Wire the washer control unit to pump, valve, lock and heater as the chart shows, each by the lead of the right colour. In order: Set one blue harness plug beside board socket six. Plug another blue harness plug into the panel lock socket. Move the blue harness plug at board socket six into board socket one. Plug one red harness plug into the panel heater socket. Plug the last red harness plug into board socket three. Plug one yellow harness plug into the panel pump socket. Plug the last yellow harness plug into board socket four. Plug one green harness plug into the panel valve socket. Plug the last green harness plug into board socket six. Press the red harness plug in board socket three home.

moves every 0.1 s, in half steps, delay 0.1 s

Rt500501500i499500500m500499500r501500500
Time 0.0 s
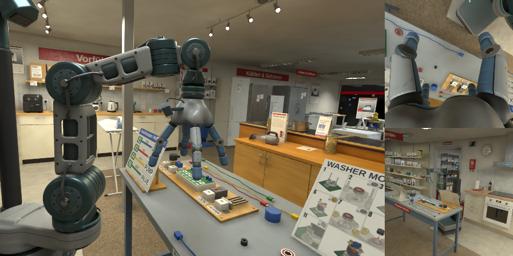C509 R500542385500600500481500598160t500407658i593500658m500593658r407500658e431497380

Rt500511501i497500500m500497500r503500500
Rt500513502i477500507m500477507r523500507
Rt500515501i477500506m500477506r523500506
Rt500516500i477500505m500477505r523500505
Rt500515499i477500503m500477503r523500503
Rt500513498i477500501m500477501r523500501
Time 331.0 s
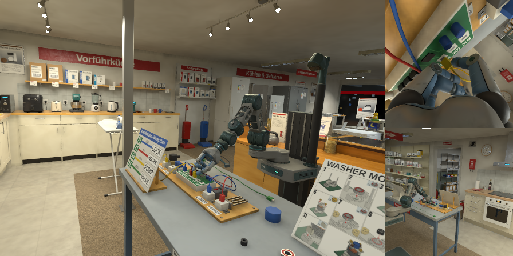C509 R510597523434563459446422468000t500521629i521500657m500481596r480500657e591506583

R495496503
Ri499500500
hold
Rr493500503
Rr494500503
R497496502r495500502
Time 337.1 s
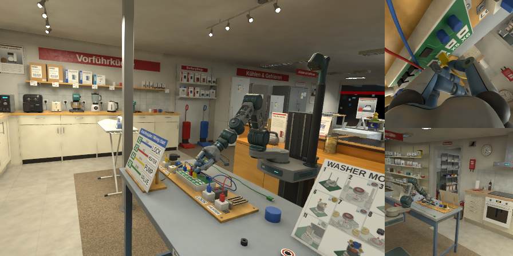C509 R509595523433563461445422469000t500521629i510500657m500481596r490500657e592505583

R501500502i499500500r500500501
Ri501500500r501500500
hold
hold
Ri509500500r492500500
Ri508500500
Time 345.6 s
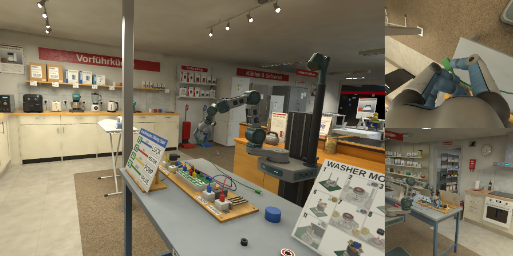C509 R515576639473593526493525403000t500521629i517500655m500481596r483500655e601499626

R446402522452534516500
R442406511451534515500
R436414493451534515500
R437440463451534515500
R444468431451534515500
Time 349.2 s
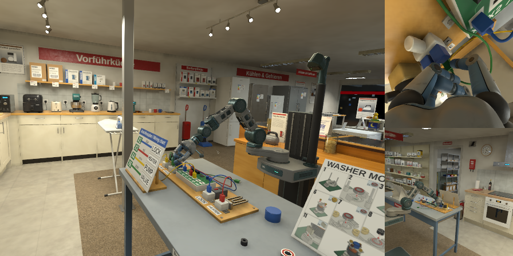C509 R478598564434565463445424465000t500521629i517500655m500481596r484500655e574513611

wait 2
R499510498
R499514498
R499516498
hold
R499516498
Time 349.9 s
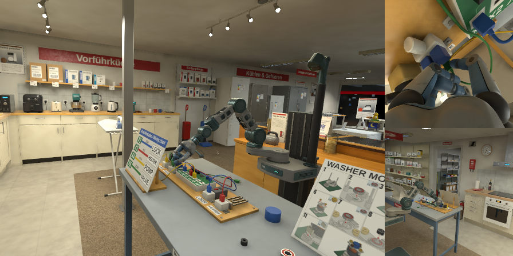C509 R478599564433565463446424465000t500521629i517500655m500481596r484500655e574513611

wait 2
R499518498
R499520498
R497520499
hold
R500520500
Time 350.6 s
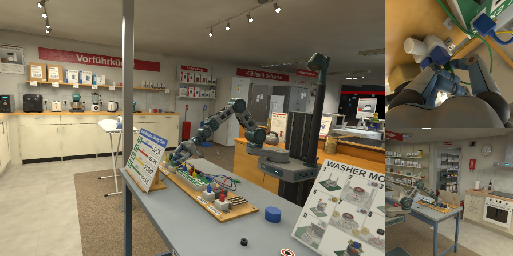C509 R478599564433564463446424465000t500521629i517500655m500481596r484500655e573513611

hold
hold
hold
R499512498
R500506500
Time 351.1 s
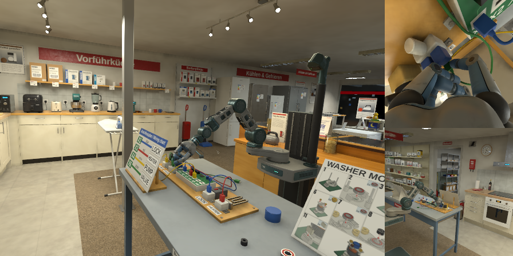C509 R478599564433564463446424465000t500521629i517500655m500481596r484500655e574513611

R500504500
hold
hold
Ri507500499r493500499
Ri509500499r491500499
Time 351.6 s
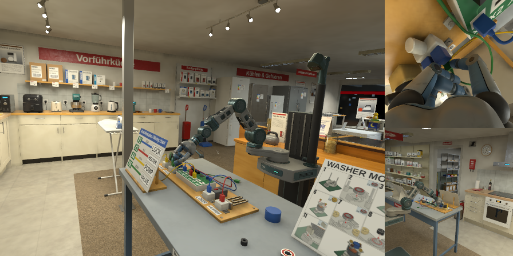C509 R478599564434565463445424465000t500521629i517500655m500481596r483500654e574513611

hold
hold
Ri499500502r501500502
Ri495500502r505500502
Ri494500502r506500502
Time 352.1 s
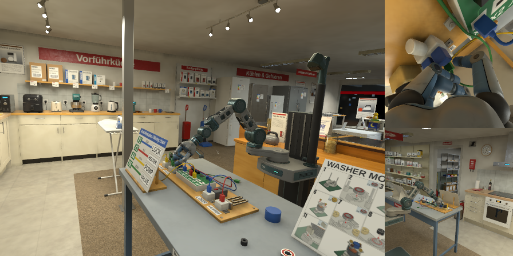C509 R478599564434565463445424465000t500521629i523500655m500481596r477500655e574513611

Ri497500502r503500502
hold
hold
hold
R497484499497502499500
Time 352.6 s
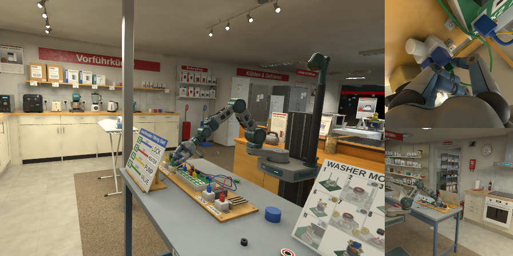C509 R478599564434565463445424465000t500521629i520500657m500481596r480500657e574513611

R495472499496502498500
R496476498496502498500
hold
hold
hold
Ri491500500r509500500
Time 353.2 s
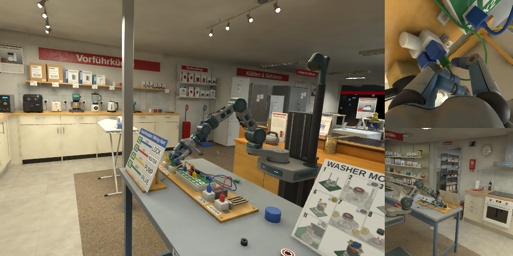C509 R477595564434565462443424467000t500521629i520500657m500481596r480500657e575512612

hold
Ri491500500r509500500
Rr508500500
Ri492500499r509500499
Ri490500498r509500499
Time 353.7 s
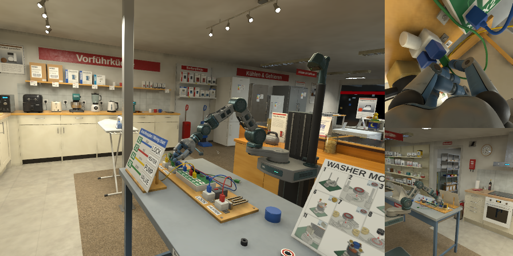C509 R477595564434565462444424467000t500521629i511500658m500481596r490500658e575512612

Ri489500497r509500498
R500504500i489500495r509500496
Ri489500493r507500495
Ri493500495r500500498
hold
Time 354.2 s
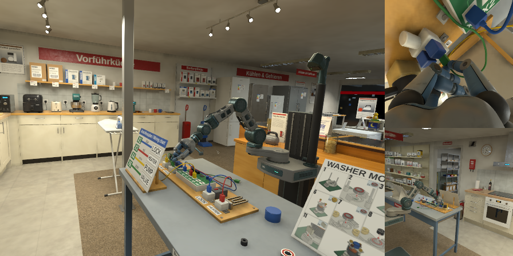C509 R477595564434565462444424467000t500521629i509500658m500481596r490500659e575512612

hold
hold
R500510500
R500516500
R501522502
R501528502
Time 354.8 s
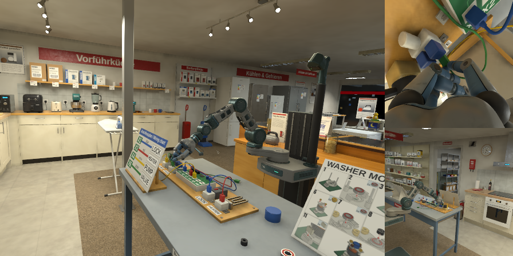C509 R477595564434564462444424468000t500521629i508500657m500481596r488500659e574512612

R501534502i502500500r504500498
R501538502i503500501r506500497
R502538503i504500501r507500496
R501534502r507500496
R499520498i503500502r507500497
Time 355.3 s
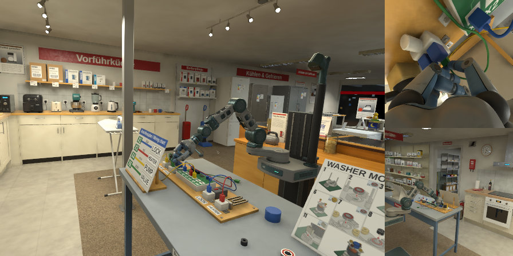C509 R477597564433564462445423468000t500521629i510500657m500481596r490500657e574513612

R499510498i501500503
R499504498
R499500498
R496500498i498500499r499500500
Ri498500498
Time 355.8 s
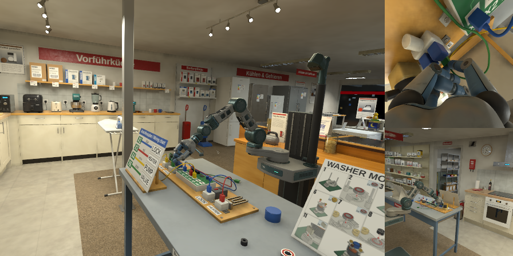C509 R478596565434565462443424467000t500521629i511500659m500481596r491500657e574512612

Ri497500496
hold
Ri497500497r501500501
Ri509500500r491500500
hold
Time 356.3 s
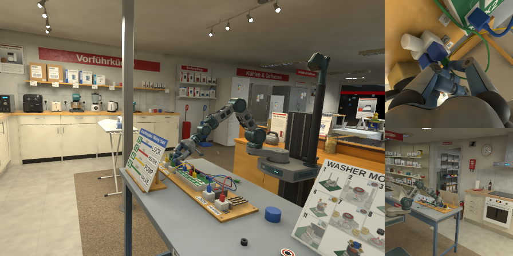C509 R477596564434566462443424467000t500521629i511500656m500481596r489500657e574512612

Ri509500500r491500500
Ri511500501r491500499
Rr491500500
hold
hold
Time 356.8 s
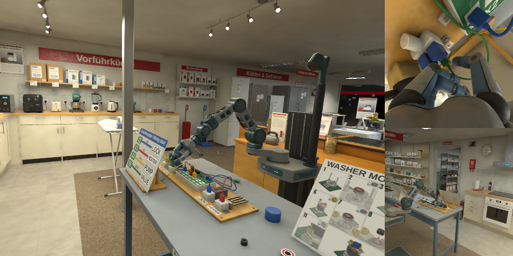C509 R477597564434566462443424467000t500521629i525500657m500481596r475500657e574512611

hold
hold
hold
R510496506
R521492513
R532486519
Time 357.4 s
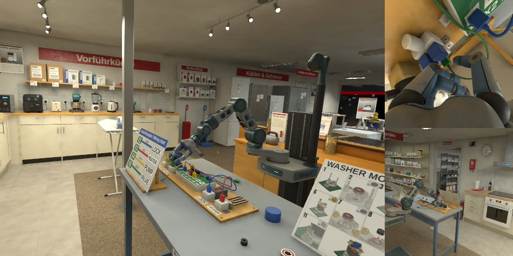C509 R479596565434565462443424467000t500521629i526500657m500481596r473500657e576511612

R535482521
R542474524500502496500
R546466527498506489500
R550454531499512478500
R554448529497518467500
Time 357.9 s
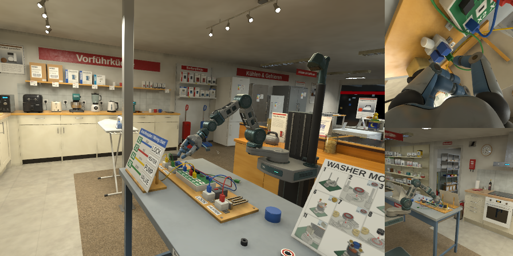C509 R489590571436568464439427470000t500521629i526500657m500481596r473500657e584506617

R563448521496524456500
R572456512496528449500
R579474493497530446500
R582496478496530445500
R582512466496530445500
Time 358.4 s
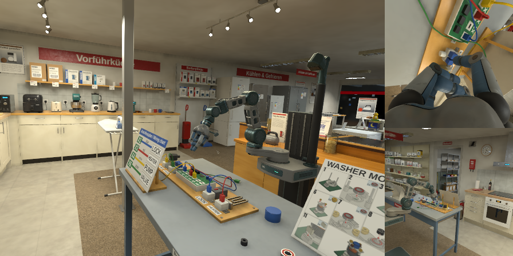C509 R510580573464589473408461492000t500521629i526500657m500481596r473500657e596500618

R578522464496532445500
R578526459496532445500
R577530458496530445500
R574532460494530446500
R573536462494530446500
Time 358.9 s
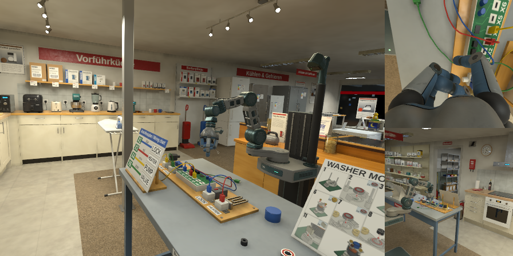C509 R531587563502596473402507520000t500521629i526500657m500481596r473500657e589502612

R571542466494530446500
R566546466493530444500
R559546470493530444500
R550544475494530446500
R542540480495526452500
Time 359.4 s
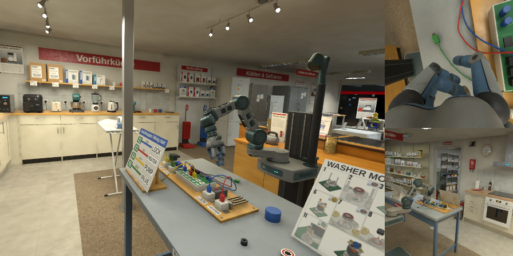C509 R548598555537585463425551542000t500521629i526500657m500481596r473500657e574510607

R534536483495522459500
R527530487497516471500
R522524490499510482500
R514514492
R505506497498502497500
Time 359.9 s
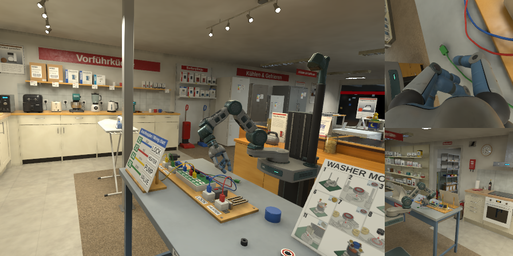C509 R555604551550575456444567550000t500521629i526500657m500481596r473500657e566517606

hold
hold
hold
R514508488
R529518474501502502500
